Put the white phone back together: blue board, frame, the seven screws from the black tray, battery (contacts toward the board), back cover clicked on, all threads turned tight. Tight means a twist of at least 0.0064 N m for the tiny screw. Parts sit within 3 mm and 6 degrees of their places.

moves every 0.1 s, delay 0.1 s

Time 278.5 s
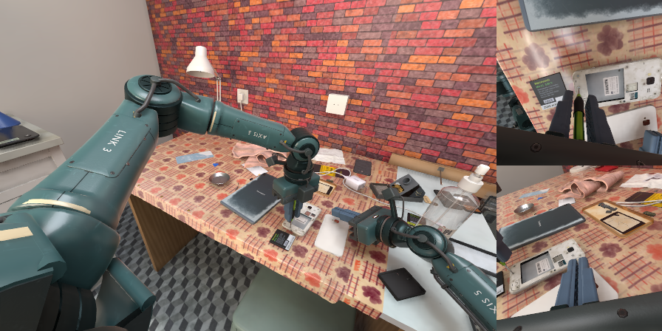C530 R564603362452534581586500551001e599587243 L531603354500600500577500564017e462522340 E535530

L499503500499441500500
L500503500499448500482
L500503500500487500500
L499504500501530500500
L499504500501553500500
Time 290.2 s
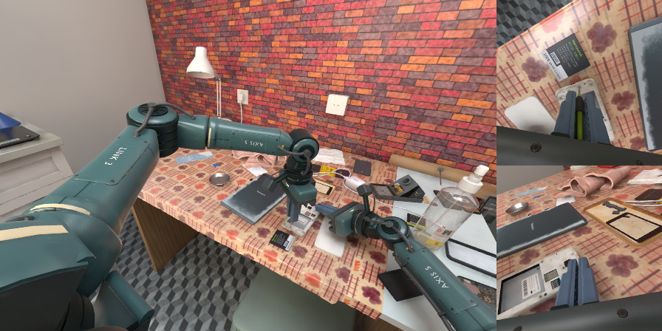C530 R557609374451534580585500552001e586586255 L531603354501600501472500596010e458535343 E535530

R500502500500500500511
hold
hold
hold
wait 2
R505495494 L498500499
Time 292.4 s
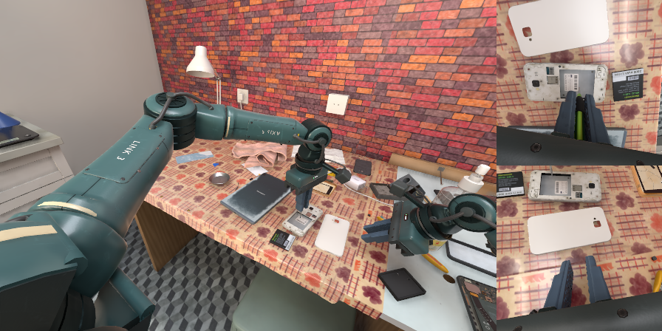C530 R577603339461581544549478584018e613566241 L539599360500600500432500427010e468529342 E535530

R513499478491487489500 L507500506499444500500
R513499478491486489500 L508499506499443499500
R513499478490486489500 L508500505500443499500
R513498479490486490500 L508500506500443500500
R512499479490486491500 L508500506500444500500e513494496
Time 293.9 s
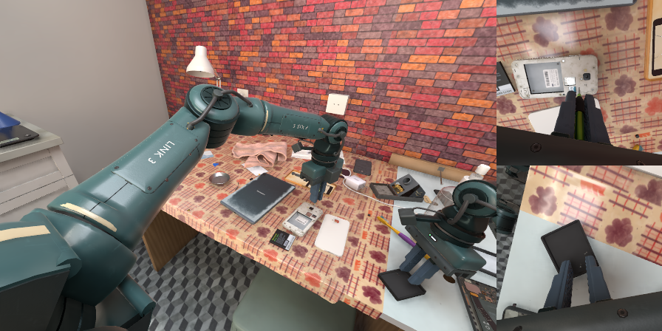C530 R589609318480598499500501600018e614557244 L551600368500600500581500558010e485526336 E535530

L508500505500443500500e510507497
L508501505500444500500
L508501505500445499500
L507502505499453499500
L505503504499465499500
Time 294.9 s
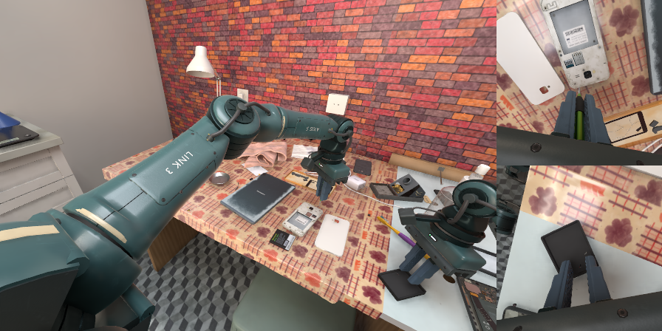C530 R589609318480598499500501600018e614557244 L556601372500600500471500596010e494530333 E535530

R499502500501499500490 L501501496
R499504500501498501500 L501501493
R499504500
R500503500500499500500 L500500498
R500503500
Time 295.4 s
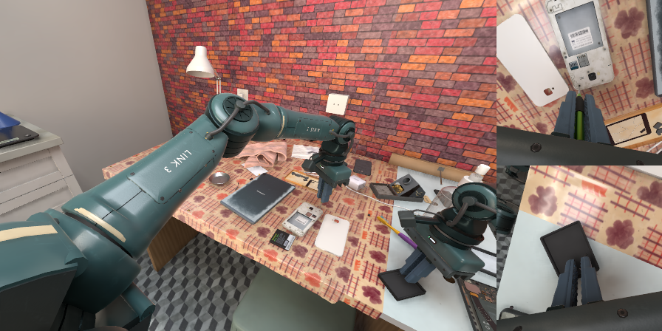C530 R589610318479598500498500600007e614558244 L557601370500600500471500596010e493529333 E535530

R500504500
R500504500
R500504500
R500503500
hold
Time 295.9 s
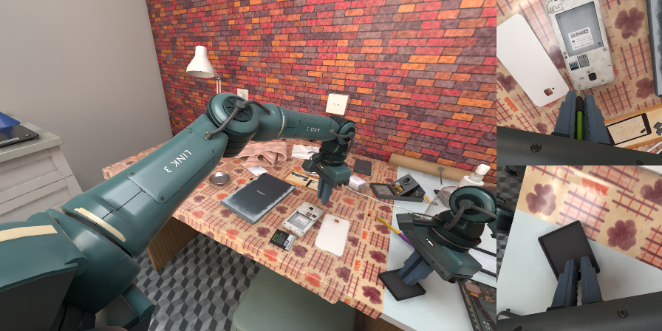C530 R589612318479598500498500600007e613559244 L557601370500600500471500596010e493529333 E535530

hold
R500501500500500500497
hold
hold
hold
hold
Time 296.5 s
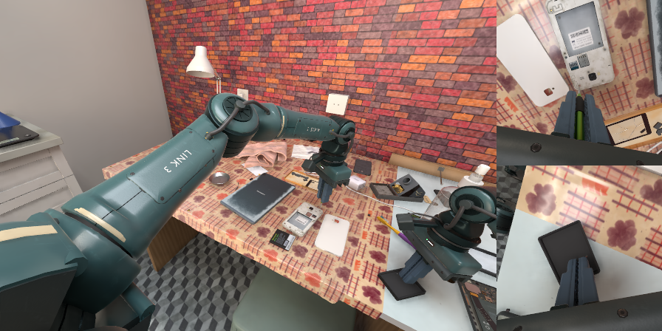C530 R589612318479598500498500600002e613559244 L557601370500600500471500596010e493529333 E535530

hold
R499495499500498500500 L500502501
R498490499500494499500 L500503501
R499490499501488499500 L500505500
R499495499501483498500 L500505500
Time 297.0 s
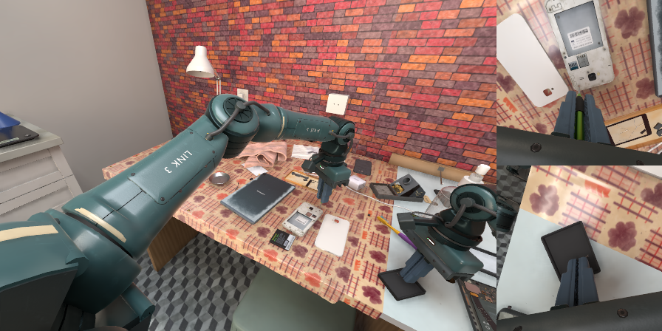C530 R588610317480598499494500600002e613558244 L557602370500600500471500596010e493530333 E535530

R499499498501481498500 L500504500
R498500498501481498500
R499500498501481498500
R499500499501481498500
R498500499501481498500
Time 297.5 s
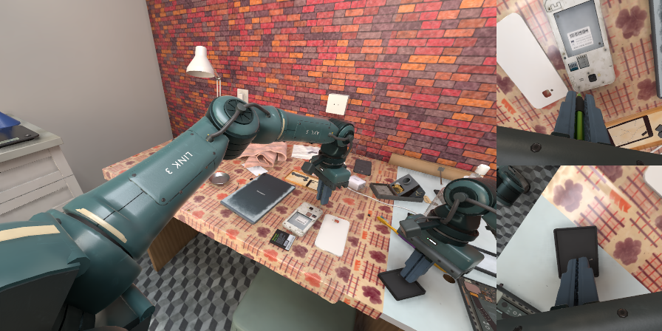C530 R588609317484599495463498593002e613556246 L557603370500600500471500596010e493530334 E535530

R498500498500481499500
R498499498500480499500
R499499498500481499500
R498500498500481499500
R498501498499481499500
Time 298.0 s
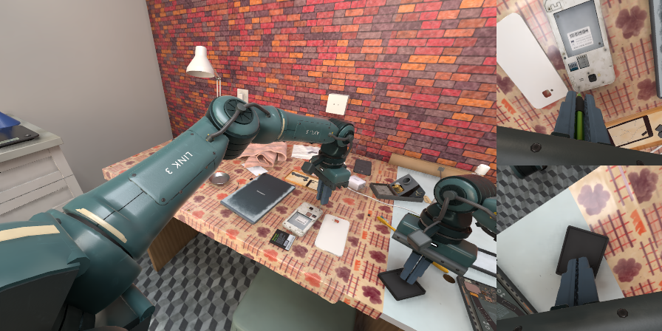C530 R587608316489599492433499574002e611555247 L557603370500600500471500596010e493530334 E535530

R498500499499480499500
R499500499499481499500
R499500498499481500500
R498500498499481500500
R498499498499481500500
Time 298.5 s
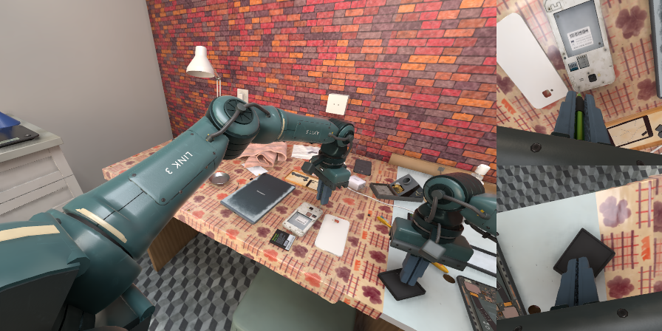C530 R586608315494599487411501546002e610554249 L557603370500600500471500596010e493530334 E535530

R498500498498481500500
R499500498498481500500
R498500499498481500500
R499500499498481501500
R499500498498481501500
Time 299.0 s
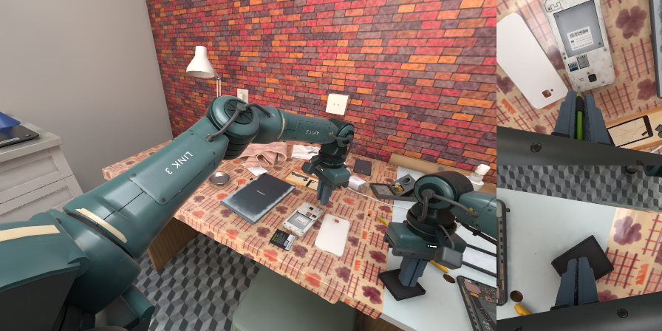C530 R585608314500599483400501510002e608553252 L557603370500600500471500596010e493530334 E535530

R499500498497481501500
R498501499497482501500
R499506499498488500500
R500510499500494500500
R499510499500498500500
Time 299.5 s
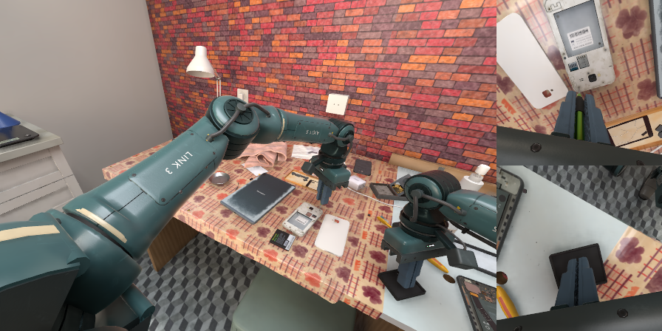C530 R584609313504598480402500482002e607553253 L557603370500600500471500596010e493530334 E535530

R500506500
R500503500
hold
hold
R500501500500500500507 L501501500
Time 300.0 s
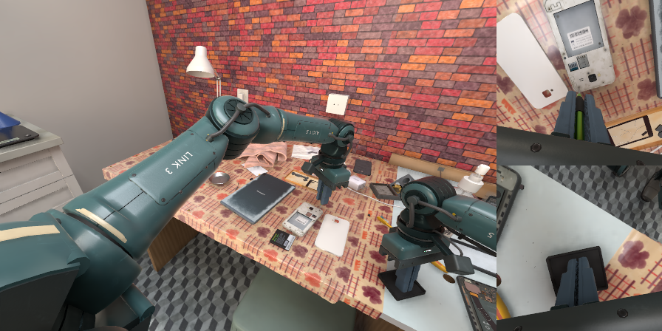C530 R584612313504598480402500480002e607554253 L557603370500600500471500596010e493530334 E535530

hold
R500497500 L501502500
R500493500500500500511 L501503500
R500491501
R500493501
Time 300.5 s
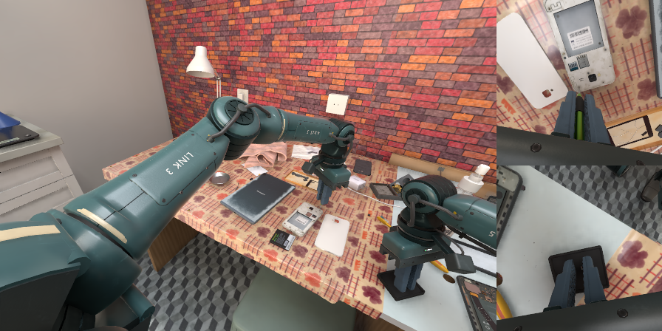C530 R584610313504598480402500480018e607553253 L557603370500600500471500596010e494531333 E535530

hold
R500499500
hold
hold
hold
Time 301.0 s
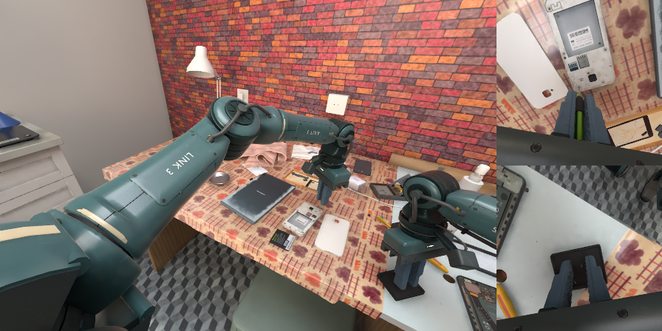C530 R584608313504598480402500480018e607552253 L557603370500600500471500596010e494531333 E535530

hold
hold
hold
hold
hold
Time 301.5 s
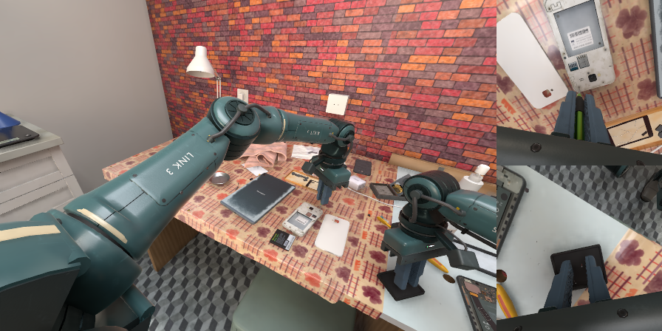C530 R584608313504598480402500480018e607552253 L557603370500600500471500596010e494531333 E535530

hold
hold
R500500501501508499500 L501502500
R500500501502516497500
R500500501502519497500
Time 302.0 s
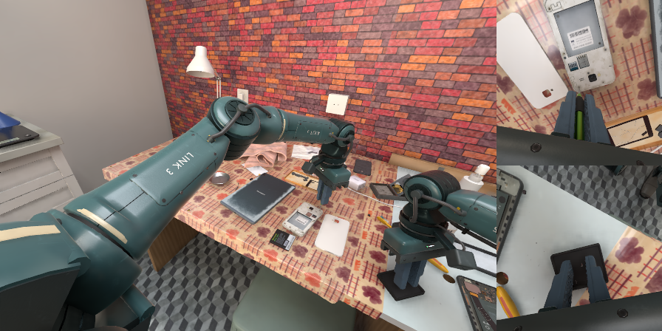C530 R584608313504598481401501487018e607552253 L557603370500600500471500596010e494531333 E535530

R500501501502519497500 L501503500
R500501501502519497500
R500501501502519497500
R500500501502519497500
R500500501502519497500
